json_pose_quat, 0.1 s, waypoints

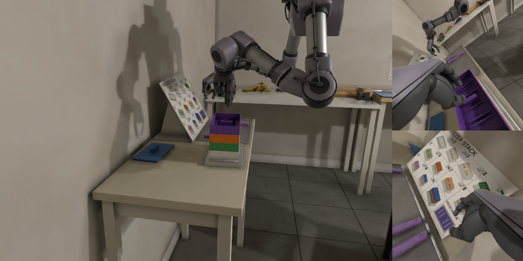R 475 -317 139, 4 4 -100, 82 56 5, 16, tips 15 25 124, 22 68 125, 5 44 74, -11 40 66, -27 37 59. L 293 209 221, 0 -4 -100, -8 100 -4, 21, tips 15 -29 124, 22 -65 125, 5 -65 125, -11 -40 66, -27 -37 60. Base. Camera 134 1364 455, 23 -93 -29, -97 -24 0
{"right": {"position": [0.475, -0.317, 0.139], "rotation": [0.006, 0.466, 0.884, 0.027], "gripper": 0.016, "thumb": [0.015, 0.025, 0.124], "index": [0.022, 0.068, 0.125], "middle": [0.005, 0.044, 0.074], "ring": [-0.011, 0.040, 0.066], "little": [-0.027, 0.037, 0.059]}, "left": {"position": [0.293, 0.209, 0.221], "rotation": [0.001, 0.042, -0.999, 0.020], "gripper": 0.021, "thumb": [0.015, -0.029, 0.124], "index": [0.022, -0.065, 0.125], "middle": [0.005, -0.065, 0.125], "ring": [-0.011, -0.040, 0.066], "little": [-0.027, -0.037, 0.060]}, "base": [0.000, 0.000, 0.000]}

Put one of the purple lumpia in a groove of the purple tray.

{"right": {"position": [0.473, -0.317, 0.138], "rotation": [0.005, 0.464, 0.885, 0.024], "gripper": 0.015, "index": [0.022, 0.067, 0.125], "middle": [0.005, 0.044, 0.073], "ring": [-0.011, 0.040, 0.065]}, "left": {"position": [0.293, 0.210, 0.221]}, "base": [-0.008, 0.001, 0.019]}
